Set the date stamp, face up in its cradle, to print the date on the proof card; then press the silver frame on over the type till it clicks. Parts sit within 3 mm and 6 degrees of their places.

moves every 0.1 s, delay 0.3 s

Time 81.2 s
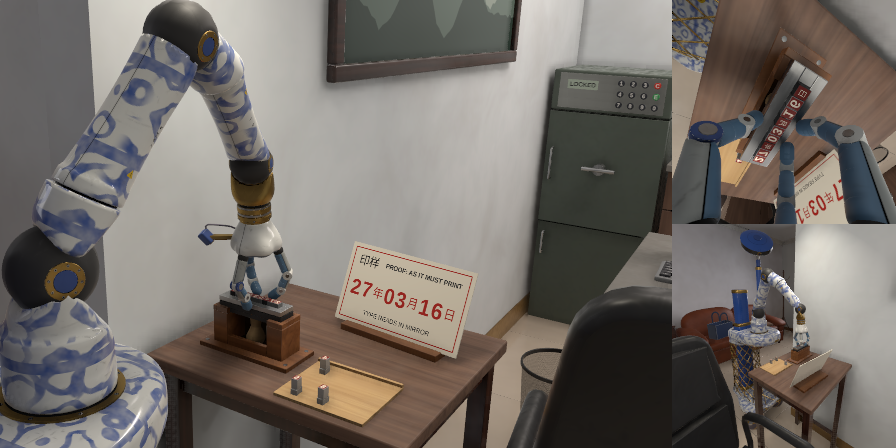C516 R468626559505600508554491584037t500465647i517514643m483515644e448510496

R499505500
R500501500
R500498500
R500496500
R500496501
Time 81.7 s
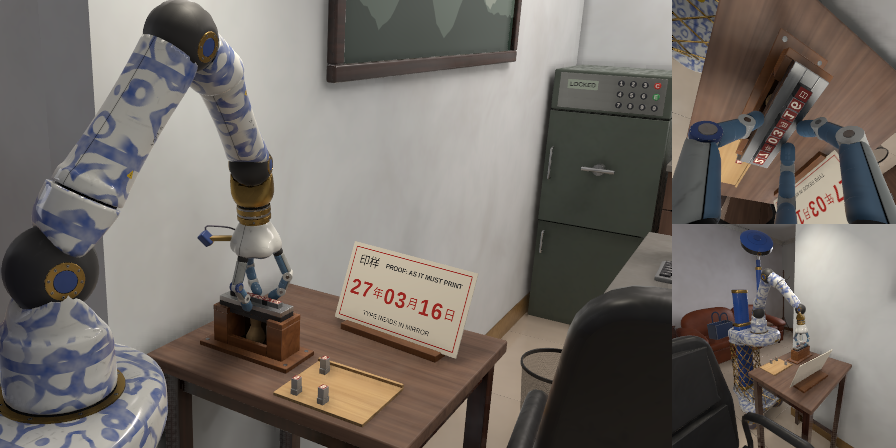C516 R468627559505600507554491584037t500466646i516516643m482516643e448511496

hold
hold
R499498500
R499499500t500511497i495493497m505493497
R500500500t500504499i499498499m502497499
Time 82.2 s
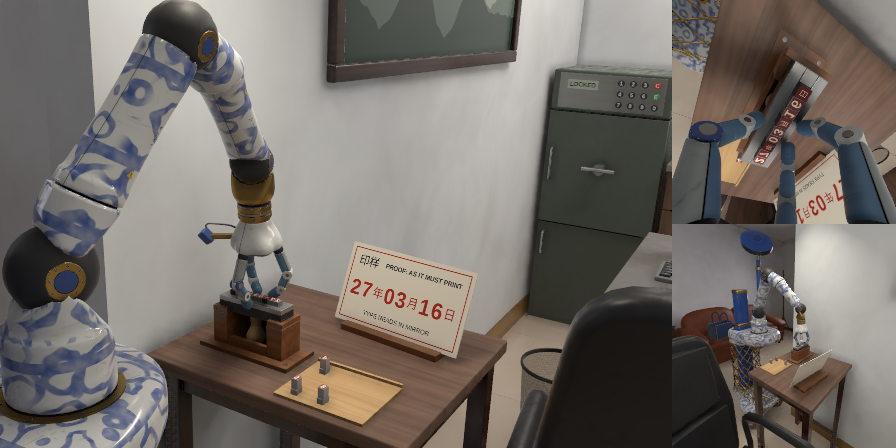C516 R468626559504600507554492584037t500466646i516515644m483516644e448510495

R500501500t500499500i501500500m499500500
Rt500499500i502501500m499501500
R500498500t500498500m498501500
R500489500t500498500i503501500m497501500
R499478498501500499500t500495500i508503501m492503501
R496463492508500495500t500489500i517506502m484506502
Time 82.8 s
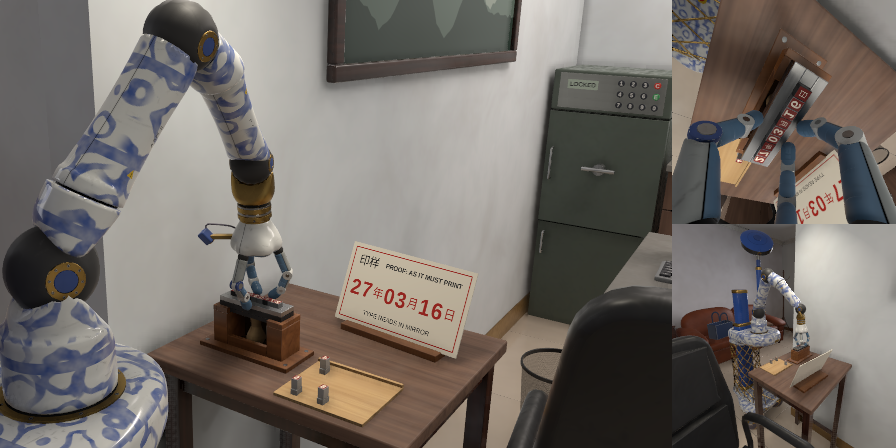C516 R467626559504600507554492584040t500465646i517516644m482516644e448510495

R492453486516500491500t500491500i517506502m484505502
R486452477522500489500t500496500i513504501m488503501
R484456473523499487500m493501501
R489467477517500490500t500501500
R495477486508501495500
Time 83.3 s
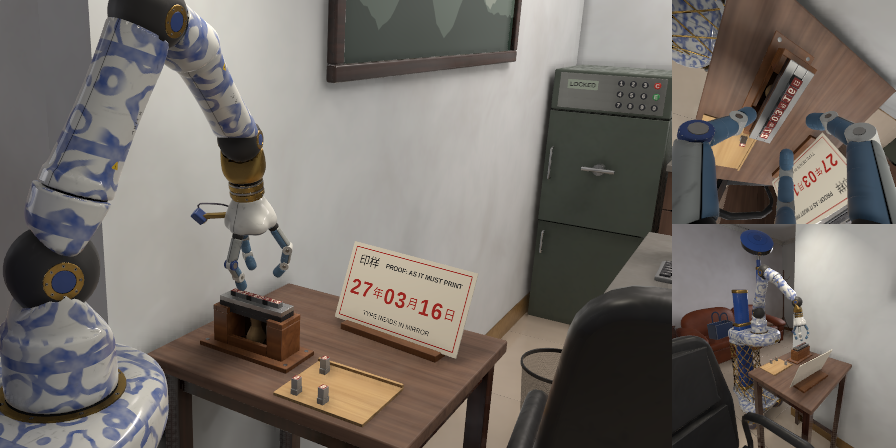C516 R465609556513596523552473581068t500454647i534522646m466522646e428498477

R499488495503500499500i501500501
R499496499
R500500500500500500500
R500500500
hold
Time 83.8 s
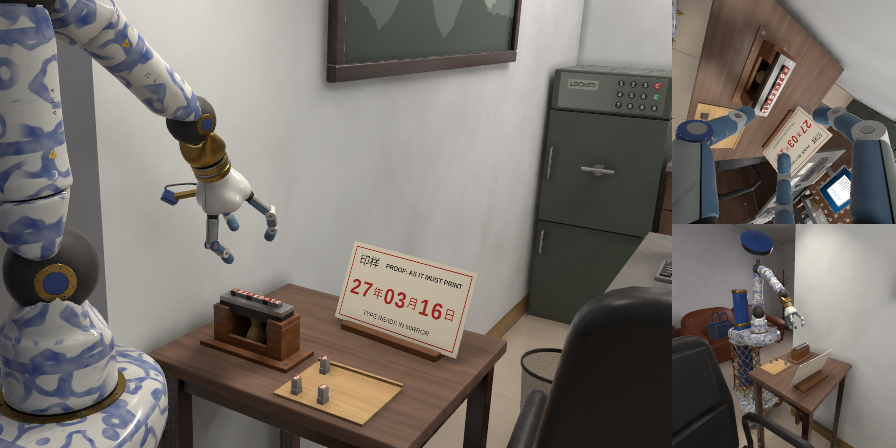C516 R461595548525586544547450572074t500455647i538523647m462522647e407496466

hold
hold
hold
hold
hold
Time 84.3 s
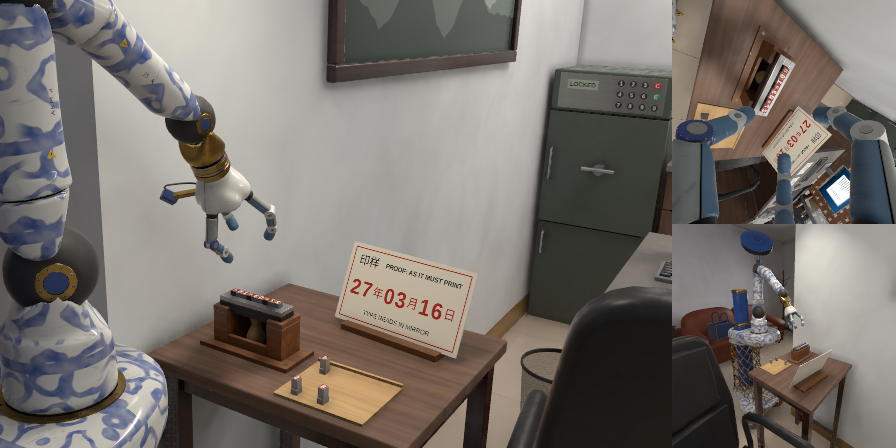C516 R461595548525587544547450573074t500455647i539523647m462522647e407496466

hold
hold
hold
hold
hold
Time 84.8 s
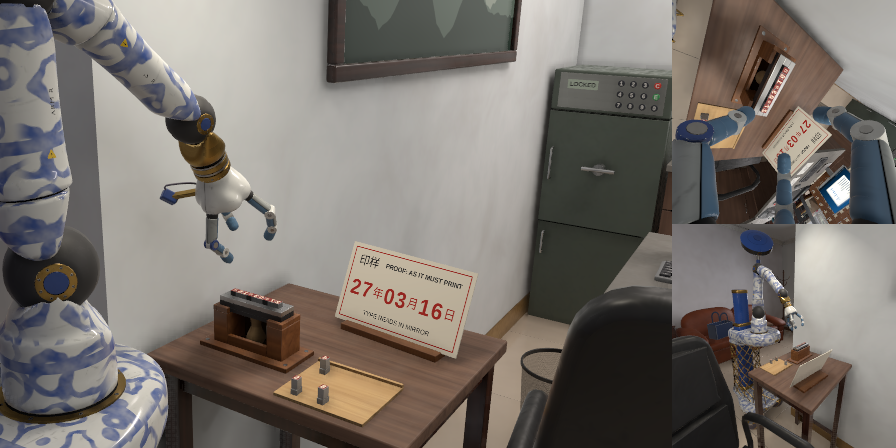C516 R461595548525587544547450573074t500455647i539523647m462522647e407496466

done
